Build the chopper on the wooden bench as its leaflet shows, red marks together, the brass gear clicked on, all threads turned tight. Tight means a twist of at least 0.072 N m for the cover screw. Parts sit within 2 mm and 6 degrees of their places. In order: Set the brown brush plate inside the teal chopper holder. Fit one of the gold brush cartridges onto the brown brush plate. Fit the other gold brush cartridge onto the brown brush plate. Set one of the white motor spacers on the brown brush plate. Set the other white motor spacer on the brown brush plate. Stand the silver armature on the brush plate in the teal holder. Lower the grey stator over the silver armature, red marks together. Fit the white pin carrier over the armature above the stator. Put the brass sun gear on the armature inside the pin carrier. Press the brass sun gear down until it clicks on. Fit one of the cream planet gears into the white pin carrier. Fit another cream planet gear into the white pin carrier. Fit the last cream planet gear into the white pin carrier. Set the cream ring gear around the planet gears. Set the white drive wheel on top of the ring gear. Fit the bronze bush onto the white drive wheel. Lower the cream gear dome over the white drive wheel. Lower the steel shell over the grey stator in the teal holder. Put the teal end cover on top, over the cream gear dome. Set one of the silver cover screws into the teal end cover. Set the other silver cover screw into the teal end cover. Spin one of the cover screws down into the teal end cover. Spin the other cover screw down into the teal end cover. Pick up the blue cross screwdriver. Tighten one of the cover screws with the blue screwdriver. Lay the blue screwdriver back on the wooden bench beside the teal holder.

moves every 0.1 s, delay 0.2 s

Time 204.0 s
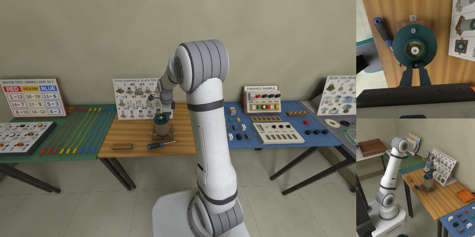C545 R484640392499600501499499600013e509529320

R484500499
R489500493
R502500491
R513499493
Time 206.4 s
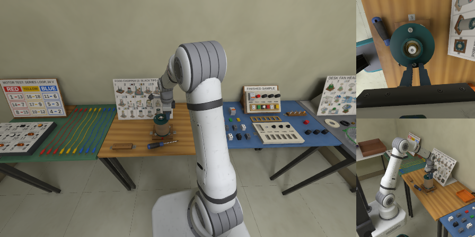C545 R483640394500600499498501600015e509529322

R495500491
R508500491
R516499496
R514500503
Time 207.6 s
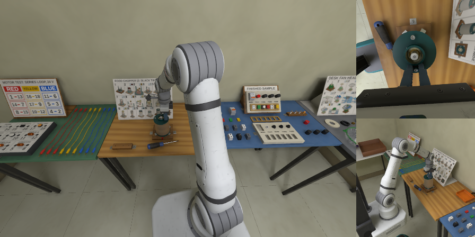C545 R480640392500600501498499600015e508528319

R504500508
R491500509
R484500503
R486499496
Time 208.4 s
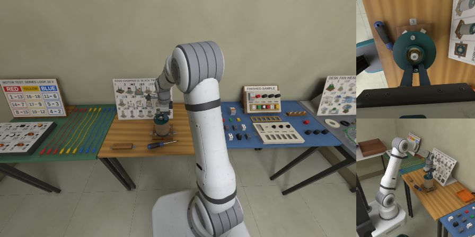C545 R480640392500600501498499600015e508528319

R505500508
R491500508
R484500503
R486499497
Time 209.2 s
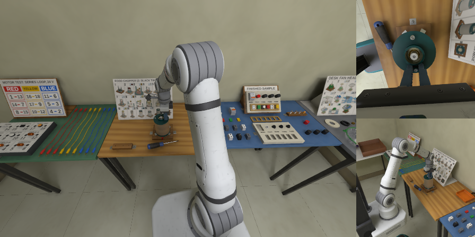C545 R480640392500600500498500600015e508528319

R504500508
R492500508
R484500503
R485500496
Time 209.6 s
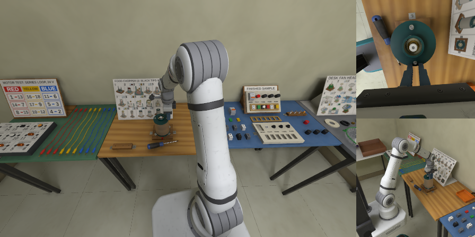C545 R484640394500600500498500600015e509529321

R495500491
R509500491
R516499496
R514500503
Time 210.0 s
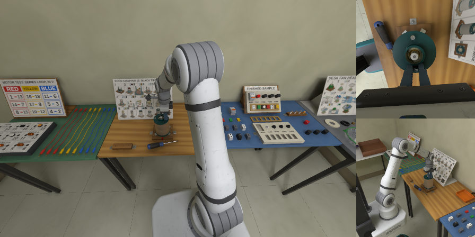C545 R480640392500600501498499600015e508528319

R505500508
R492500508
R484500503
R485500496
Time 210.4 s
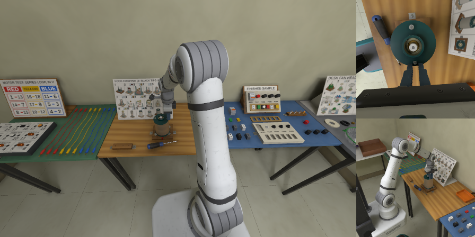C545 R484640394500600500498500600014e509529321

R494500491
R508500491
R516499496
R514500503
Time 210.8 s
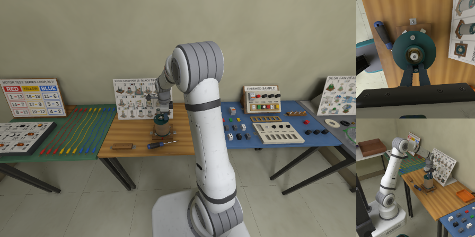C545 R480640392500600501498499600015e508528319

R505500508
R492500508
R484500503
R486500496
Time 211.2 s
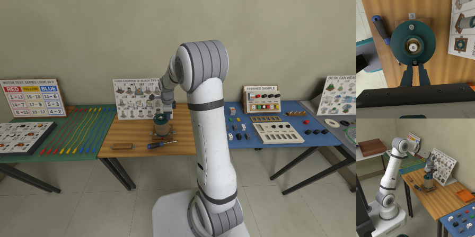C545 R484640394500600500498500600015e509529321

R495500491
R508499491
R516499496
R514500503
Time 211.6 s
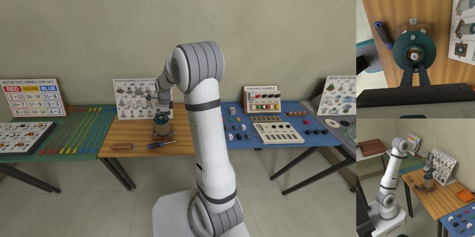C545 R480640392500600501498499600015e508528319

R505500508
R492500508
R484500503
R486500497
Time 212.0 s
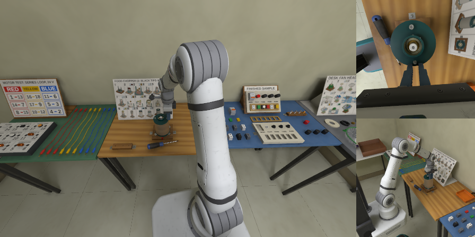C545 R484640394500600500498500600015e509529321

R494500491
R504500491
R508499496
R507500499
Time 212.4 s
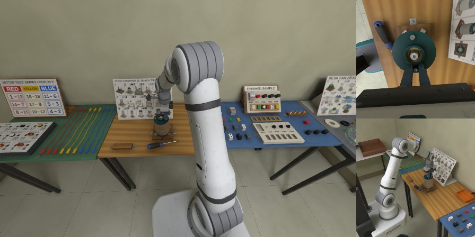C545 R480640392500600500498500600015e508528319

R504500502
R501500502
hold
hold
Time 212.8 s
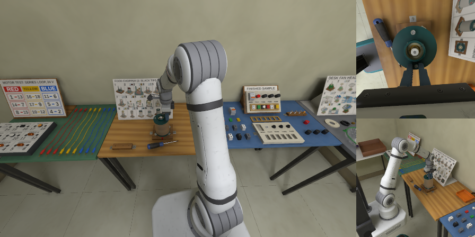C545 R482640393499600500498500600013e509529320

hold
R500493500
R499486500
R494484500
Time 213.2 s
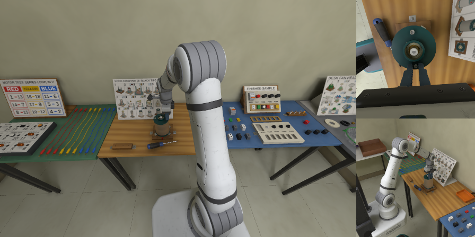C545 R482640393500600500499500600013e509529320

R487487500
R476493499
R468497499
R465500499
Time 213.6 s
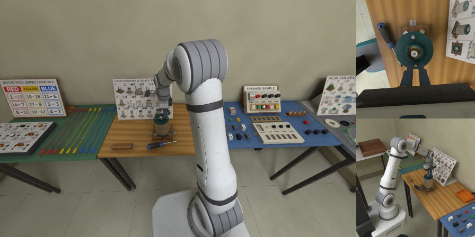C545 R477634393500600500499500600013e507528318

R469502499
R479508499
R489512500
R496514500
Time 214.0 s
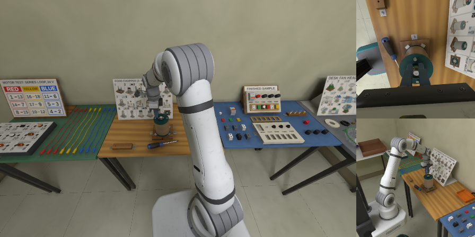C545 R464635393500600500498500600013e501531320

R498512499
R494507496
R491502493
R500500495
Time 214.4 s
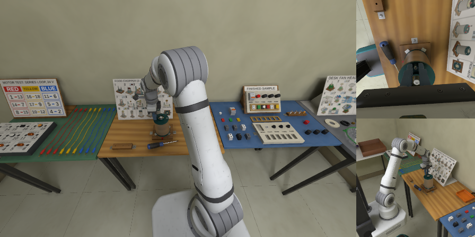C545 R462640392500600500499500600013e499532322

R512500497
R513499503
R506499509
R492500508
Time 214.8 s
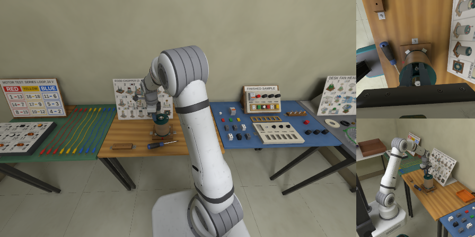C545 R464640392499600500498499600013e500532322

R485500503
R487500497
R496500492
R508499491
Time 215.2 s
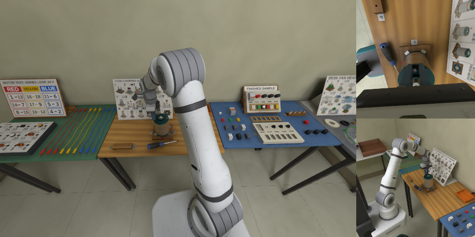C545 R460641393500600499499501600013e498533323

R516498497
R515499503
R506500509
R492500509
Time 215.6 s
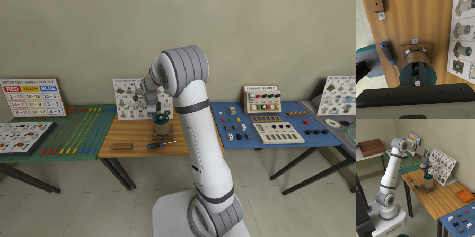C545 R464640392499600500498500600013e500532322

R485500504
R486500497
R495500491
R508500491
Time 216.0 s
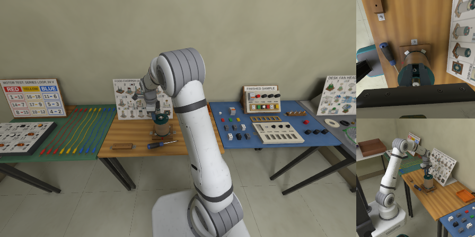C545 R460640393500600499499501600013e498533323

R516499497
R516499504
R506499509
R492500508
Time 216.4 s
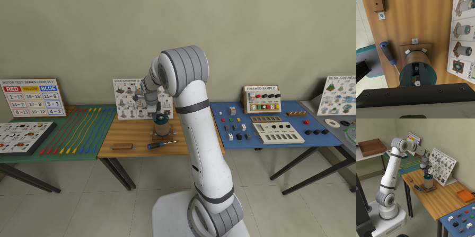C545 R464640392499600500498500600013e500532322

R485501503
R486500497
R494500492
R508499491
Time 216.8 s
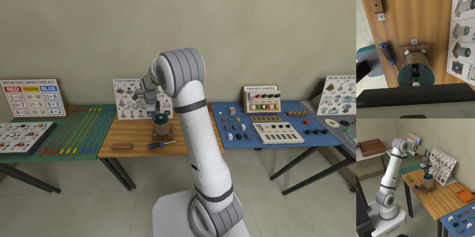C545 R460641393500600499498501600013e498533323

R516499497
R515500503
R505500509
R492500509
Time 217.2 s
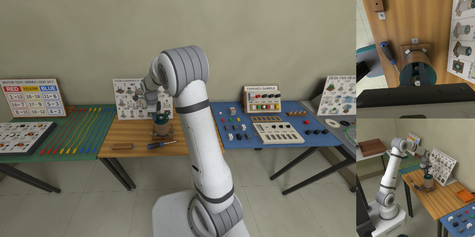C545 R464640392499600500498500600013e500532322

R485500504
R491500500
R502500498
R506500498
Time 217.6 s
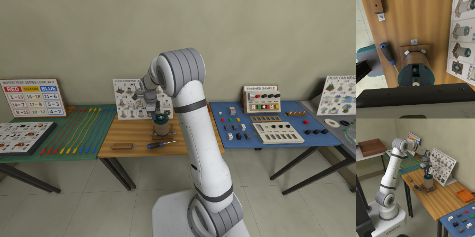C545 R461640393500600499498501600014e499533323

hold
R500500499
hold
hold
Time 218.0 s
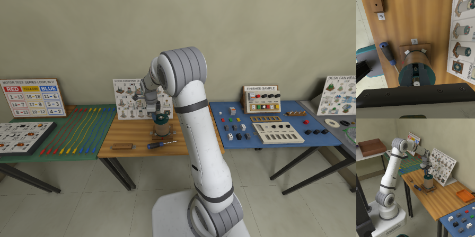C545 R462641392500600500499500600013e500532322

hold
R495500497
R493500494
R502500495
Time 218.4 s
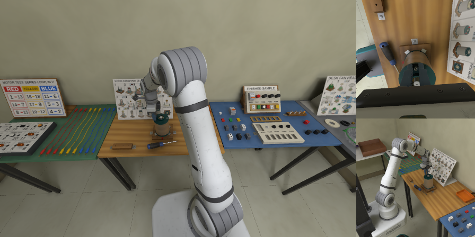C545 R462640392500600500499500600013e499532322

R513500497
R513499503
R505499509
R492500509
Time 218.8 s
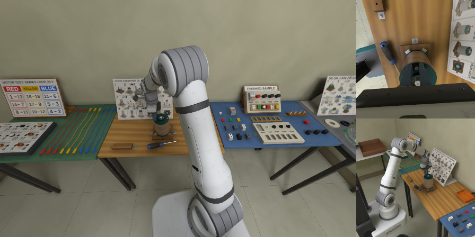C545 R464640392499600500498500600013e500532322

R485500503
R486500497
R495500492
R508500492
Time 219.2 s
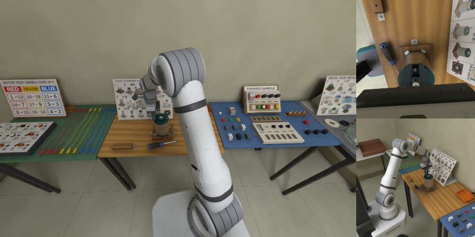C545 R460640393500600499498501600013e498533323

R516499497
R515499503
R505499509
R492500509
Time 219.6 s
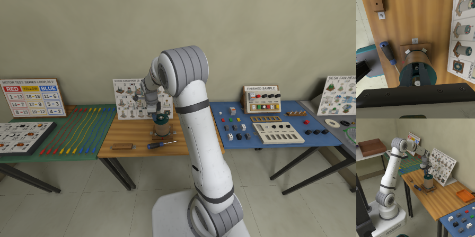C545 R464640392499600500498500600013e500532322

R485501504
R486500497
R494500492
R508499492
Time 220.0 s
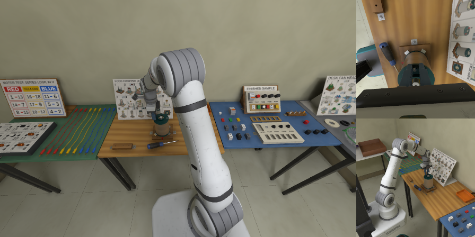C545 R460641393500600499498501600013e498533323

R516499497
R515499503
R506499509
R492500509
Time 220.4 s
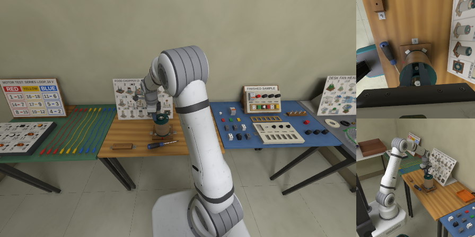C545 R464640392499600500498500600013e500532322

R484501503
R486501497
R495501492
R508500491
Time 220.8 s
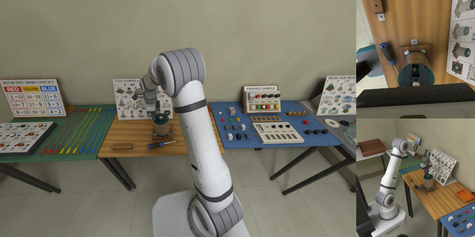C545 R460640393500600500498500600013e498533323

R516499497
R515499503
R505499509
R492500509
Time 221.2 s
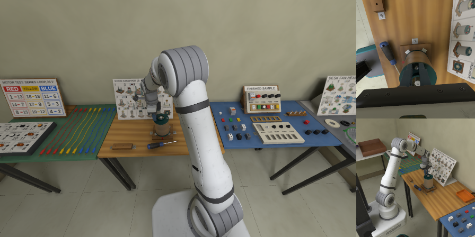C545 R464640392499600500498500600013e500532322

R484501503
R486500497
R495500492
R508500491
